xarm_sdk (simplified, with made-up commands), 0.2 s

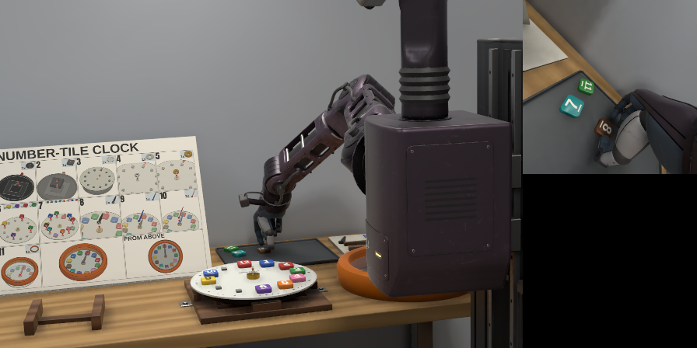R 189 -720 792, 0 0 -100, 16 -99 0, 18, tips 14 18 91, 14 60 91, 6 37 62, -8 34 56, -18 33 50. Base. Camera 391 1105 1276, -11 -98 -17, -99 12 -4
arm.set_servo_cartesian([188.9, -719.7, 791.6, -179.9, 0.2, 9.0])
arm.set_gripper_position(191)
arm.move_thumb(13.6, 17.7, 90.9)
arm.move_index(14.3, 60.5, 91.4)
arm.move_middle(5.6, 36.5, 61.8)
arm.move_ring(-8.1, 33.8, 55.6)
arm.move_little(-18.0, 32.5, 50.0)
base.move(0.0, 0.0, 0.0)

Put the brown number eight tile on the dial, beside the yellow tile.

arm.set_servo_cartesian([189.5, -719.8, 780.7, -180.0, 0.2, 9.0])
arm.set_gripper_position(192)
arm.move_thumb(13.5, 17.9, 90.8)
arm.move_middle(5.6, 36.5, 61.9)
arm.move_ring(-8.1, 33.1, 55.0)
arm.move_little(-17.4, 32.6, 49.4)
base.move(0.0, -0.1, 0.0)
